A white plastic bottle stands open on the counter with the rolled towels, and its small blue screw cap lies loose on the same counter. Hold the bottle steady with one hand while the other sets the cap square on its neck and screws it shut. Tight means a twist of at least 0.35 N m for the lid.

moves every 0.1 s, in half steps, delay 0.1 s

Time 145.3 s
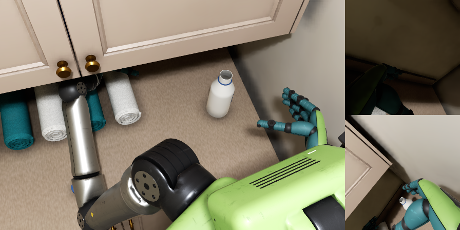C560 R566670355423523559563515576096t515488623i521606624m504606625r487607622l472604602e597585271 L477719425585541533539493408096t515512623i521394624m504394625r487393622l472396602e462739313

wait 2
Li501500500r500511501l500502501
Li502500500m501500500r500542494l502524507
Li502500500m502500500r502563467l506554496
Lr503549448l507560468
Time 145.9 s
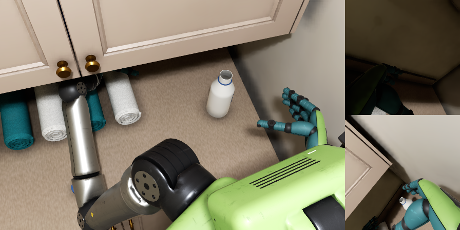C560 R566670355423523559563515576096t515488623i521606624m504606625r487607622l472604602e597585271 L477719425585541533539493408096t515512623i523395624m505394625r487425619l473413608e462739313

Lr502521458l505537455
Ll501510466
hold
Li500502501r500499495l500499494
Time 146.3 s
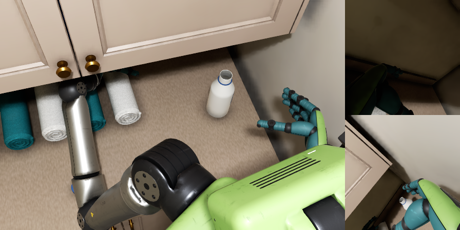C560 R566670355423523559563515576096t515488623i521606624m504606625r487607622l472604602e597585271 L477719425585541533539493408096t515512623i523394624m506394625r490460570l478462564e462739313

L515498496500502503500t500494501i500509501m500506500
L538494490501506507500t500489501i500514501m500512500l501499498
L560490482499512511500t500488501i501512500m500512500
L576490476499514514500t500488500i501504500m500512500
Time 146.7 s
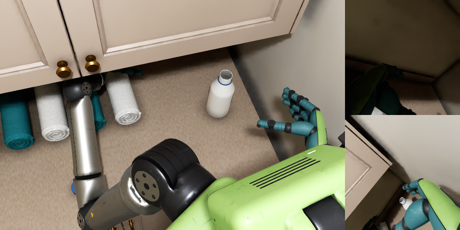C560 R566670355423523559563515576096t515488623i521606624m504606625r487607622l472604602e597585271 L482718423584544530536495407084t515504624i523407626m506403625r490459566l479461560e462739312

L585488474500516516500t500495500i500504500m500505500
L587486473500516516500t500495500m500505500
L585486474499516514500t500491500i500505500m500503500r500500499l500500499
L585488474499514514500t500498500i500501500m501502500r500501500l500500501
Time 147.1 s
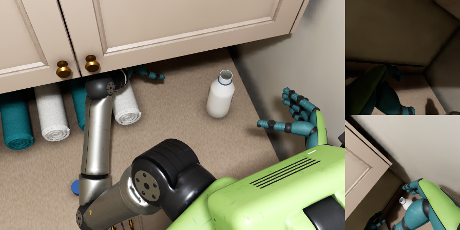C560 R566670355423523559563515576096t515488623i521606624m504606625r487607622l472604602e597585271 L500716417582554521526498403068t515495624i524412626m506412625r490459566l479461559e461738313

L585488474499514514500t500493500i500503500m500504500r500500499l500500499
L587488473500516516500t500503500i500499500m501500500r500500501l500500501
L588486475500516516500m500499500
L587486473499514514500
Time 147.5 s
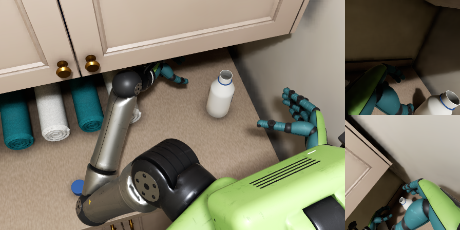C560 R566670355423523559563515576096t515488623i521606624m504606625r487607622l472604602e597584271 L519714411577563512515500401062t515491624i524414626m506414625r490460566l479461560e460738318

L576488476499512511500
L557492482499510508500
L535494489499506506500
hold
